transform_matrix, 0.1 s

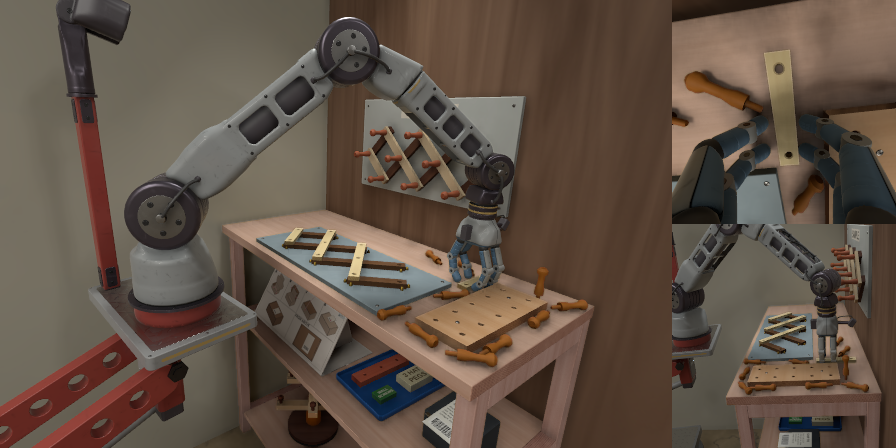R 820 -359 15, 1 2 -100, -25 -97 -2, 33, tips 18 -25 146, 18 25 147, -18 25 147, -18 -25 147. Base. Camera 18 -700 371, 69 67 -28, 70 -71 2
matrix: 0.969 -0.246 0.008 0.820 -0.246 -0.969 0.021 -0.359 0.003 -0.023 -1.000 0.015; gripper: 0.033; thumb: 0.018 -0.025 0.146; index: 0.018 0.025 0.147; middle: -0.018 0.025 0.147; ring: -0.018 -0.025 0.147
base: 0.000 0.000 0.000

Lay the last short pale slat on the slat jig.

matrix: 0.969 -0.246 0.008 0.820 -0.246 -0.969 0.024 -0.359 0.002 -0.025 -1.000 0.013; gripper: 0.029; thumb: 0.018 -0.022 0.146; index: 0.018 0.021 0.147; middle: -0.018 0.021 0.147; ring: -0.018 -0.021 0.147
